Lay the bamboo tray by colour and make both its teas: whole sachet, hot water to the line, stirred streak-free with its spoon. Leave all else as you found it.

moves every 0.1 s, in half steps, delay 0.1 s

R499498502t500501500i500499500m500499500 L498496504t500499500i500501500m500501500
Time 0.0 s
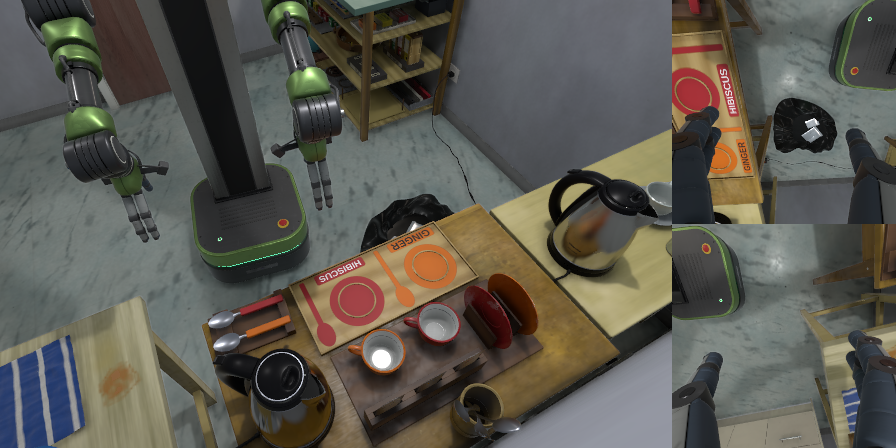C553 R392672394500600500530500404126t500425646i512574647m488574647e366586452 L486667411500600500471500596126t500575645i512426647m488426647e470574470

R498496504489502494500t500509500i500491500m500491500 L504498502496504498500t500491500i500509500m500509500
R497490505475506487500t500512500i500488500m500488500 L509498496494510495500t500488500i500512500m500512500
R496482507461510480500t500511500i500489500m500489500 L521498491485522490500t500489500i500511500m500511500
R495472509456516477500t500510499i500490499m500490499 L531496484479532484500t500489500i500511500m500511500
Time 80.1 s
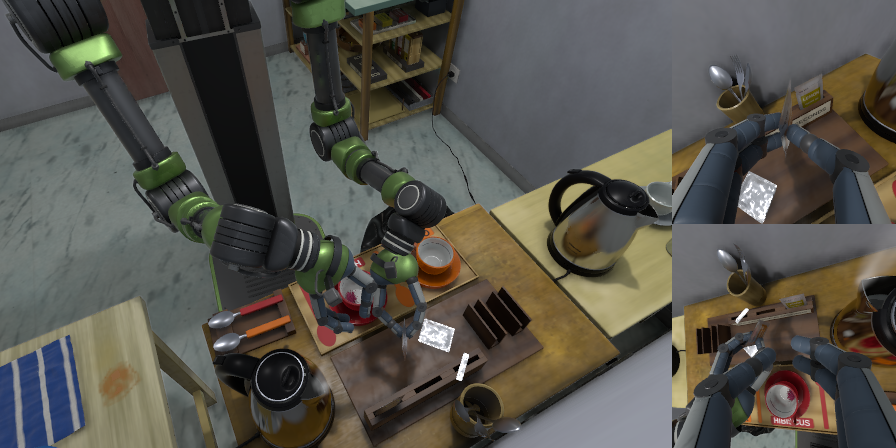C553 R508654321537589473411526464016t500483645i512516647m488516647e418654385 L530680326516550415405532502000t500510643i512492645m488495645e496666446

R586538495556556519500
R580544498550552518500
R570550499543546518500
R547556500528530512500
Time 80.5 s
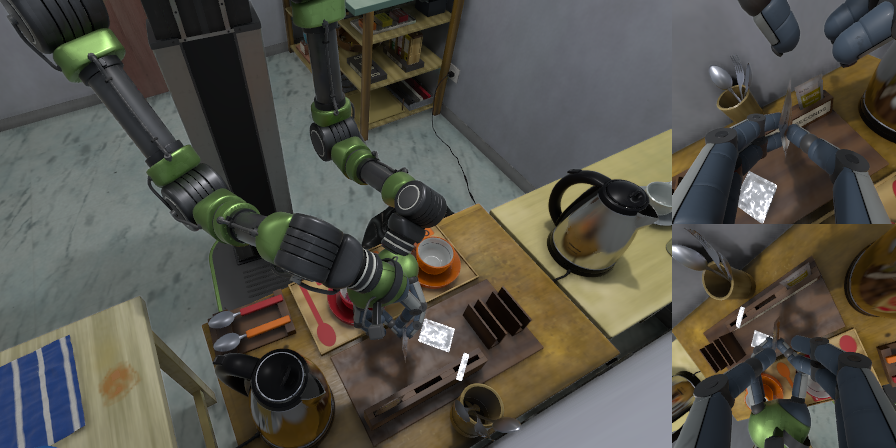C553 R522661321521598494402521501016t500483645i512516647m488516647e432644378 L530680326516550415405532502000t500510643i512492645m488495645e496666446

R528558500515516506500
R511552502
R503540502
R499524502
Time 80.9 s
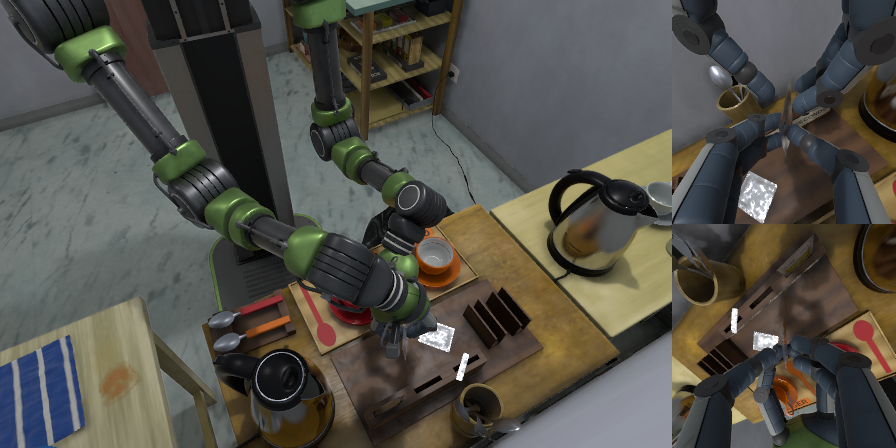C553 R528670321517599502402516513016t500483645i512516647m488516647e437639376 L530680326516550415405532502000t500510643i512492645m488495645e496666446

hold
hold
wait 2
L497498501t500486494m500513493
hold
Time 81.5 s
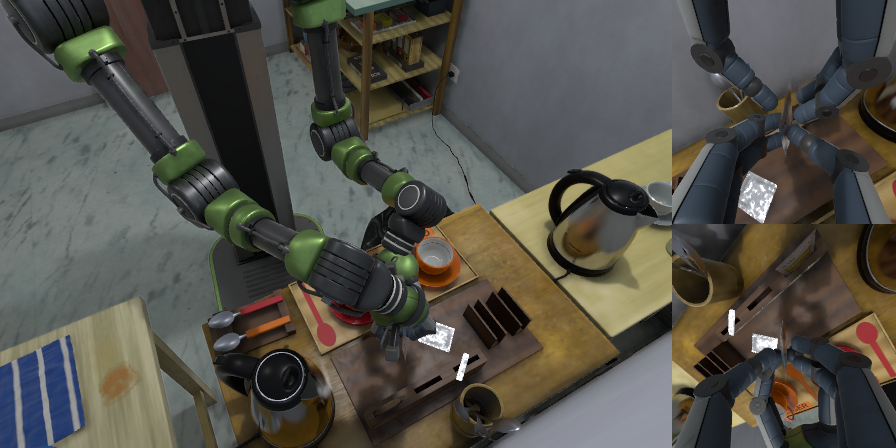C553 R528672321517599501402516513016t500483645i512516647m488516647e437640377 L530680326516550415405532502000t500510643i512492645m488495645e496666446

hold
L496498500
R497496501
hold
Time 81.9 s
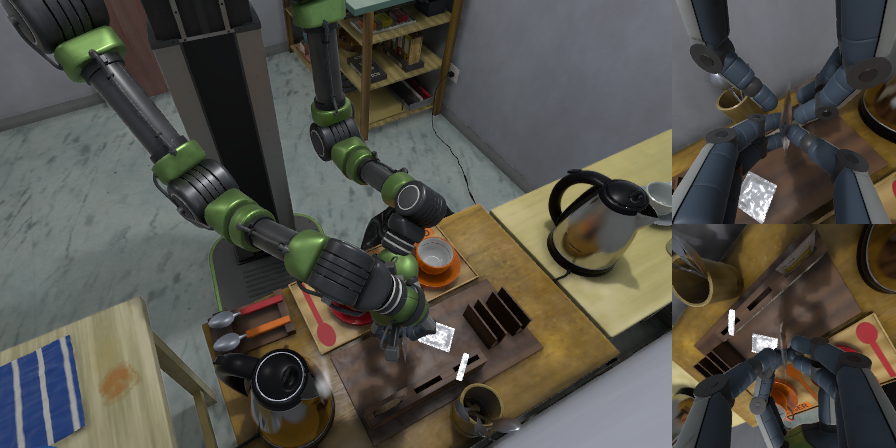C553 R528672321517599501402516513016t500483645i512516647m488516647e437640377 L530680326516550415405532502000t500510643i512492645m488495645e496666446

hold
hold
Rt500504500i500496500m500496500
Rt500505500i500495500m500495500
Rt500505500i500495500m500495500
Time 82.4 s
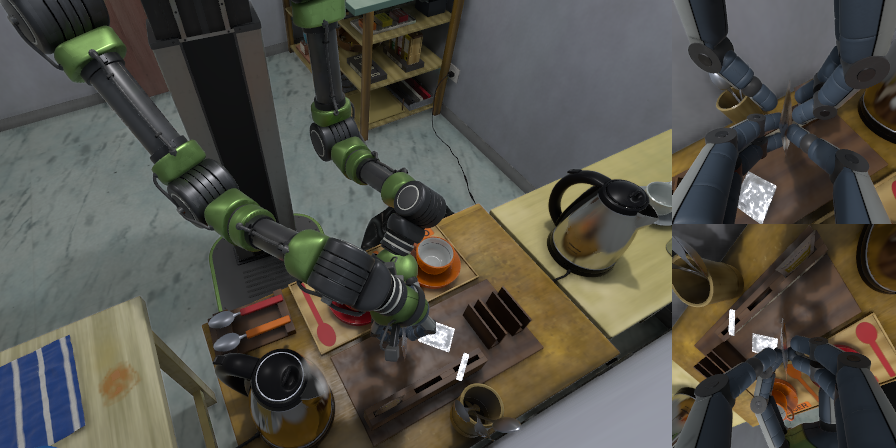C553 R528672321517599501402516513013t500485645i512514647m488515647e437639377 L530680326516550415405532502000t500510643i512492645m488495645e496666446

Rt500505500i500495500m500495500
Rt500505500i500495500m500495500
Rt500505500i500495500m500495500
Rt500505500i500499500m500499500
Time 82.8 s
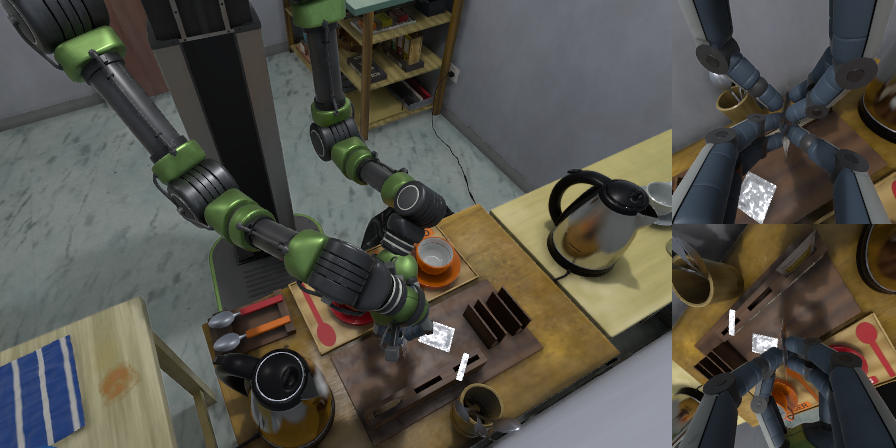C553 R528672321517599501402516513002t500490646i512509647m488510647e437639377 L530680326516550415405532502000t500510643i512492645m488495645e496666446

Rt500507496i500495497m500494497
Rt500513492i500489494m500489494
Rt500517489i500484492m500484492
Rt500516491i500486493
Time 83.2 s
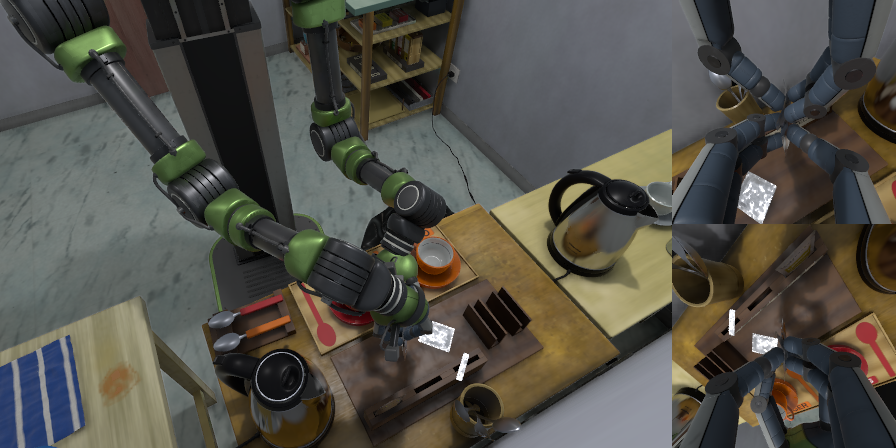C553 R528672321517599501402516513000t500493644i512508646m488508646e437639377 L530680326516550415405532502000t500510643i512492645m488495645e496666446

Ri500486494m500486494
hold
R497496501
R496492500
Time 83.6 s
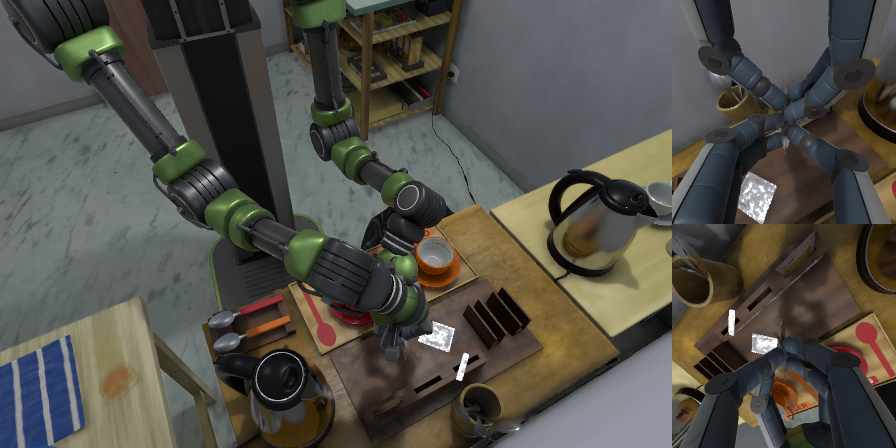C553 R528672321517599501402516513000t500493644i512507646m488508646e437639377 L530680326516550415405532502000t500510643i512492645m488495645e496666446

R496488500
R494482499
R493476496
R491468495
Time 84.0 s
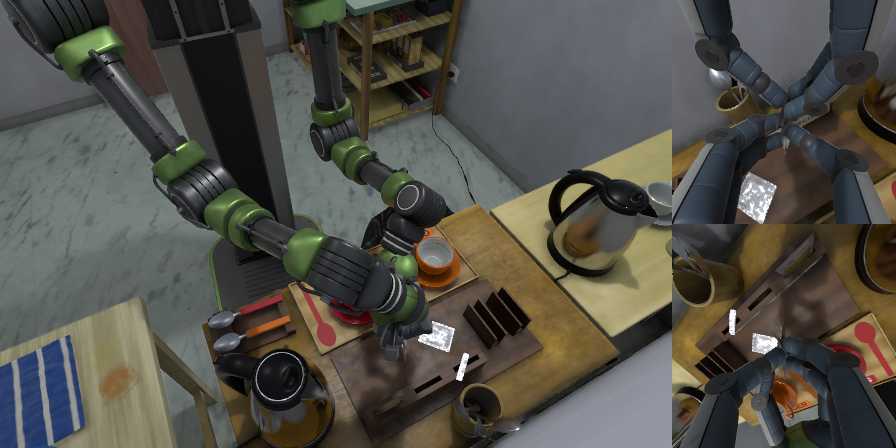C553 R528671320517599501402517513000t500493644i512508646m488507646e437639377 L530680326516550415405532502000t500510643i512492645m488495645e496666446

R491472495t500512494i500488494m500489494
Rt500509496i500490496m500491496
hold
hold
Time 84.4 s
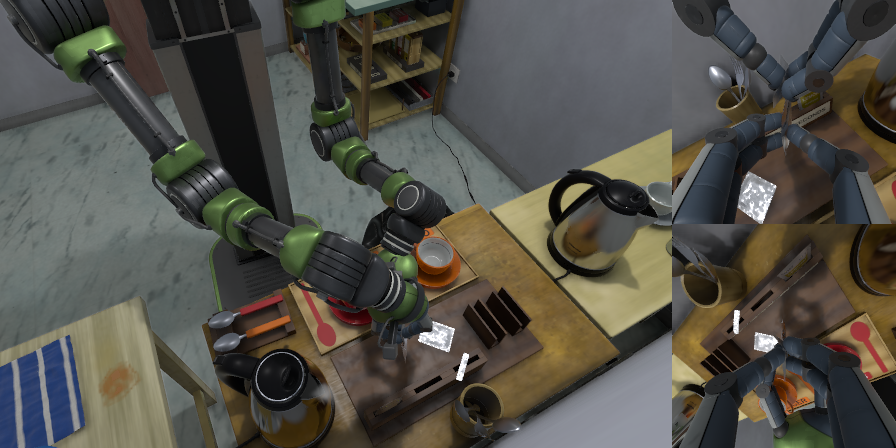C553 R527667319517599501402517513000t500493644i512508646m488507646e437639376 L530680326516550415405532502000t500510643i512492645m488495645e496666446

hold
hold
hold
R495488501 L500498516
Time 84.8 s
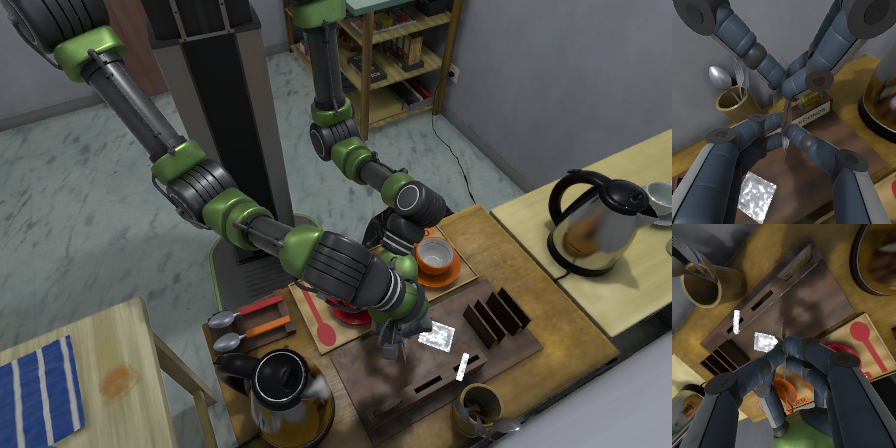C553 R527667319517599501402517513000t500493644i512508646m488507646e437638376 L530680326516550415405532502000t500510643i512492645m488495645e496666446

R495480501t500507498i500492497m500493497 L505498535502498497500t500490496i500507497m500511495
R495480501t500505498i500494497m500495497 L513498565508498491500t500493497i500505498m500509496
Rt500504498m500496498 L523498588516498481500t500494498i500504499m500507497
Rt500503499i500495498m500497499 L536500609526496467500t500496499i500503499m500506497
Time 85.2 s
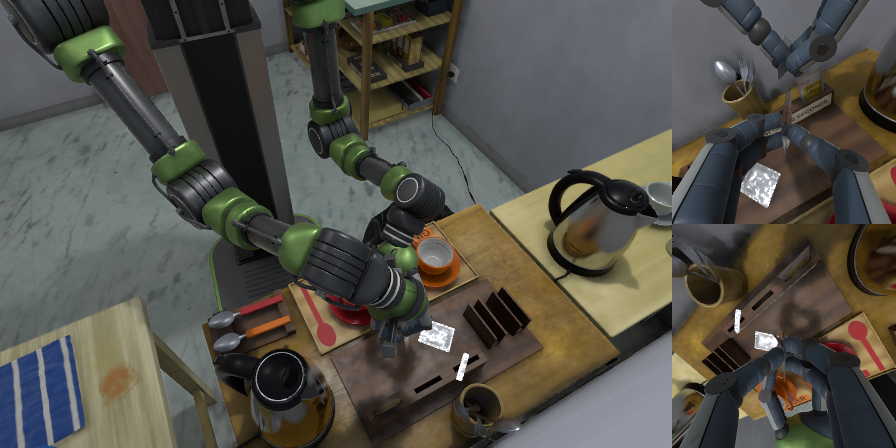C553 R526664319517599501402516513000t500492645i512508646m488507646e437638375 L531680332518552416406535502001t500511644i512491646m488495645e495666449

Ri500496498 L550502620537494452500t500496499i500503499
Rt500502500m500497499 L559504625546492441500t500497499i500503499m500505498
R498500499i500497499 L564504628551492437500i500502499m500504498
R504510493499506497500 L563504630554492436500t500497499
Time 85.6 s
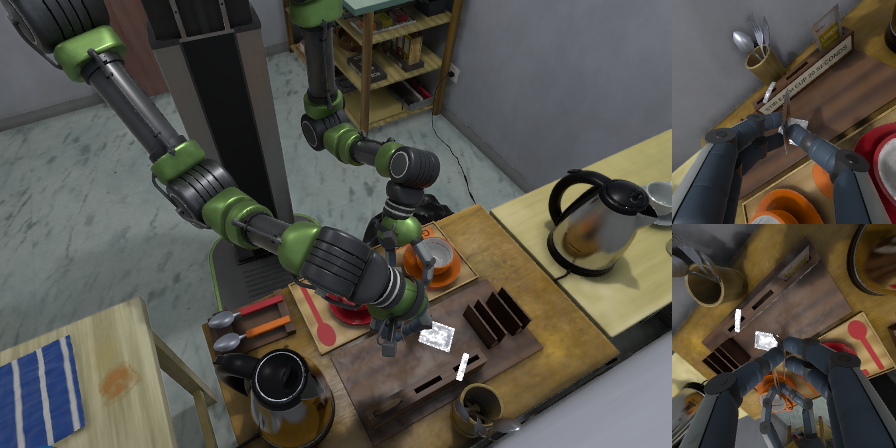C553 R526664319517599501402516513000t500491645i512508646m488508646e437638375 L540681352535561428418557509002t500512644i512491646m488495645e490667457

R512522488498510496500m500498499 L565504631555492435500
R520534482497514494500 L564506628555492435500i500502499
R524540479495516493500 L561506621553494434500t500497499
R526542476494518490500 L548506600551498433500m500503499
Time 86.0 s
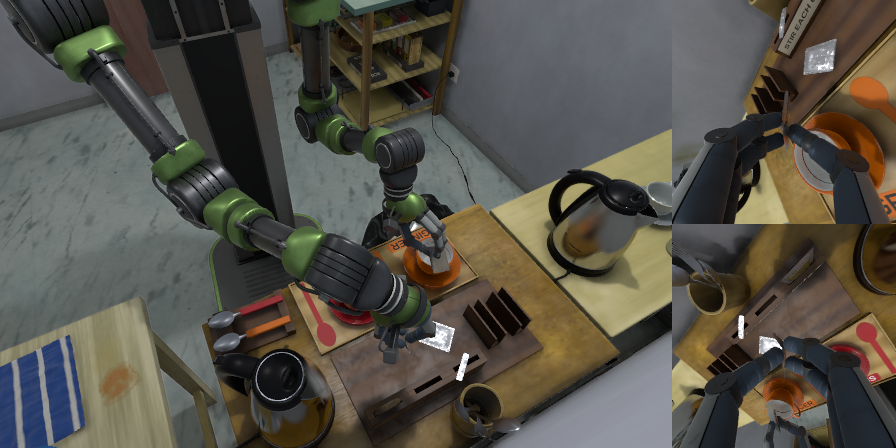C553 R529668317519598500403519518000t500491645i512508646m488508646e438638375 L552682374560562449443578527003t500512645i512490646m488494645e486667464

R525542477494518490500t500502499i500497499 L535506574549506432500
R525542477494520490500 L518506541547514432500
R525542477494518490500 L504506516546520434500m500504498
R526544476493518491500 L496504500546524434500
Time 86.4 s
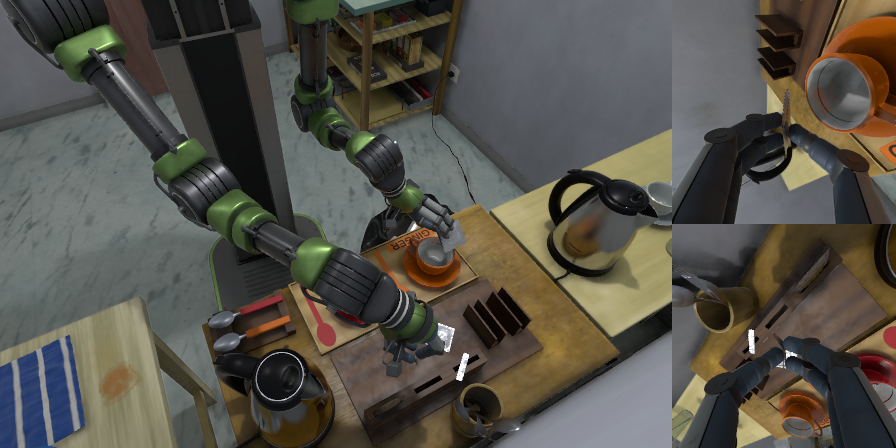C553 R533676313524597495407524528000t500491645i512508646m488508646e438638376 L558683386579547461476583551003t500512645i512490646m488494646e482665473

R527544478493518491500 L492504493545526436500
R524546479495516493500 L492504493545526438500
R519548483497512494500 L492504493543524442500
R515552486 L492502493539518449500
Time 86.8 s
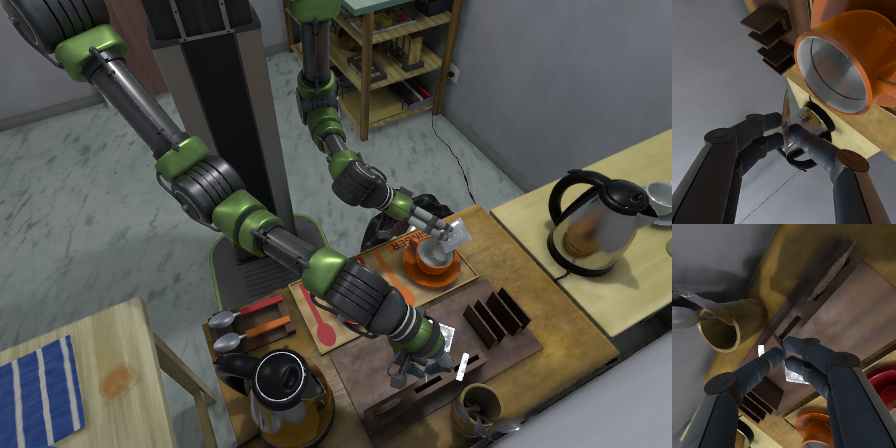C553 R538683309527596489411529536000t500491645i512508646m488508646e440636376 L558684385587527459513568572003t500512645i512490646m488494645e484664478

R511552490499504497500 L492502493537514457500
R509548493 L491500492536510463500
R505542496 L491500492536506466500
R501530498498500499500 L491500492535504467500
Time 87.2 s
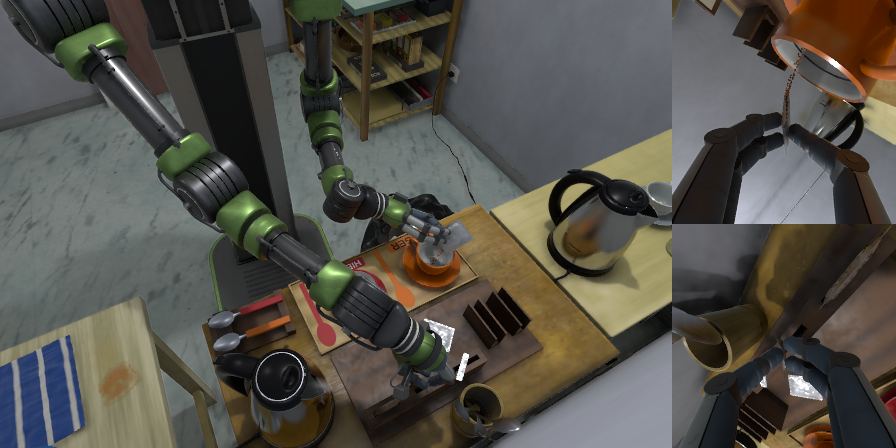C553 R541692307528595489413530538000t500491645i512508646m488508646e442633374 L557684383589514456534545583003t500512645i512490646m488494645e486664479

R497524501 L491500492535504467500
R497514501 L491500492535504467500
L490500494537504468500
L491500495537504468500
